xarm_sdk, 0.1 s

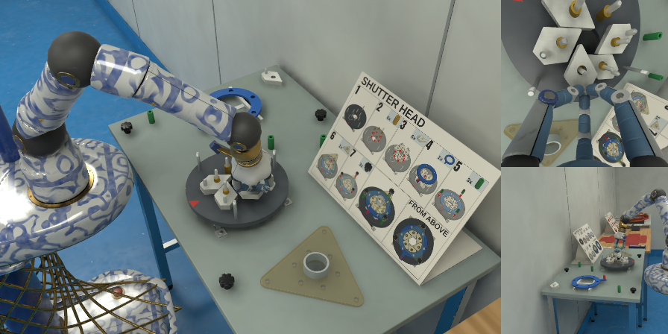R 507 -177 103, 17 31 -94, 96 17 23, 5, tips 0 -10 146, 10 6 146, -8 5 146. Base. Camera 278 -1025 994, 18 70 -69, 96 -29 -4
arm.set_servo_cartesian([507.4, -177.4, 103.5, 166.2, -15.3, 103.9])
arm.set_gripper_position(28)
arm.move_thumb(0.0, -9.7, 146.4)
arm.move_index(10.2, 5.8, 146.2)
arm.move_middle(-8.2, 4.9, 146.3)
base.move(0.0, 0.0, 0.0)

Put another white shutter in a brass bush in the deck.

arm.set_servo_cartesian([507.5, -177.4, 102.3, 166.2, -15.3, 103.9])
arm.set_gripper_position(0)
arm.move_thumb(1.0, -2.5, 142.9)
arm.move_index(-0.6, -0.8, 139.5)
arm.move_middle(-1.0, 1.8, 142.9)
base.move(0.0, -0.1, 0.0)
